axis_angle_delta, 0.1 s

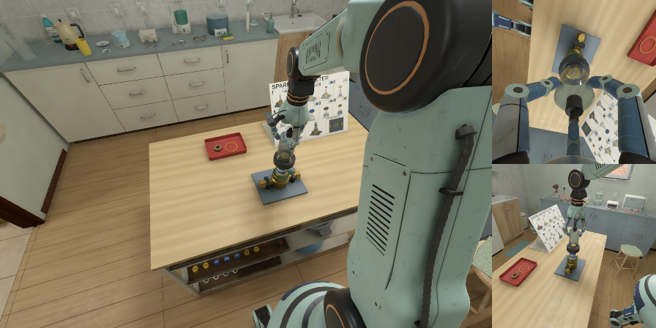R 478 -96 1074, 0 0 -100, 98 -19 0, 53, tips 0 -34 146, 30 17 146, -31 17 146. Base. Camera 43 187 1553, 60 -19 -77, -30 -96 0

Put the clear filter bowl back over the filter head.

position: 0.0 0.0 -3.5; rotation: -0.11 -0.99 0.13 0.1; gripper: 3.9; thumb: 0.0 0.8 -0.2; index: -1.2 -0.5 -0.4; middle: 1.3 -0.7 -0.4
base: 0.0 0.0 0.0
